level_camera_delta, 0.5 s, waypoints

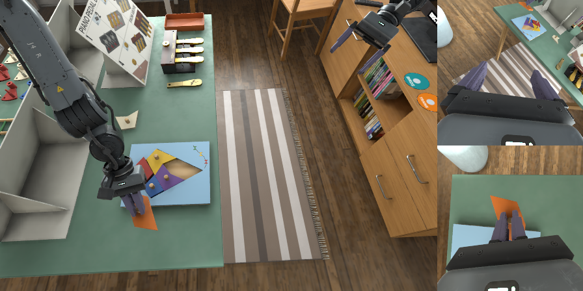R -234 621 154, 14 85 -51, -96 0 -26, 12. L 377 467 557, -66 58 -49, -68 -17 72, 94. Camera 1494, -2 87 49, 100 2 0

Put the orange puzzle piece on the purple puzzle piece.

R579503630500431500488 L500500500500500500500
